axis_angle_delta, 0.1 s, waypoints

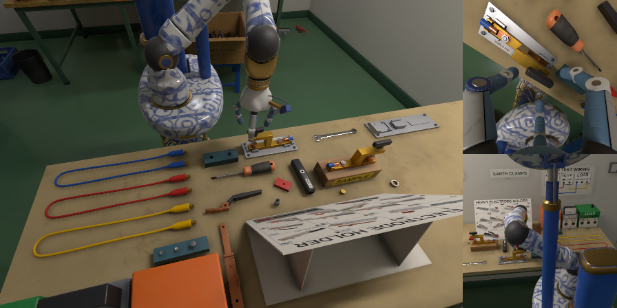R 350 243 104, 1 0 -100, 14 -99 0, 76, tips 0 -47 147, 39 23 147, -39 23 147. Base. Camera 812 68 583, -61 14 -78, 22 98 1

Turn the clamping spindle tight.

position: 0.0 0.1 1.3; rotation: 0.00 0.00 1.00 5.9; gripper: 8.2; thumb: 0.0 -0.2 0.0; index: 0.2 0.2 0.0; middle: -0.3 0.2 0.0
base: 0.0 0.0 0.1
